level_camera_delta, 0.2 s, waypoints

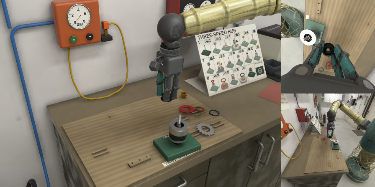R 95 463 795, 0 100 0, -46 0 89, 31. Camera 654, 0 51 86, 100 -1 0

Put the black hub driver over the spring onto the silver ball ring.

R515484427500500500469
